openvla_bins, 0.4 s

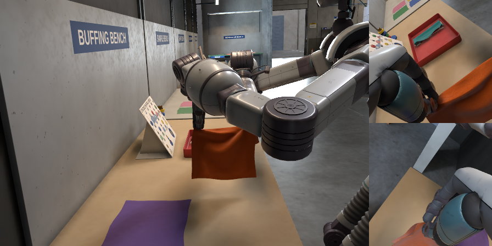R 243 2 1217, 5 97 24, -10 25 -96, 0, tips 23 51 152, 30 70 154, 6 72 154. L 55 7 1235, 5 97 24, -10 24 -96, 0, tips 21 -54 151, 29 -67 154, 6 -66 153. Base. Camera 586, -5 -97 -24

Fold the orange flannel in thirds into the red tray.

122 117 173 128 128 127 0 128 128 128 128 128 128 128 128 128 122 117 173 128 128 128 0 128 128 128 128 128 128 128 128 128 128 128 128
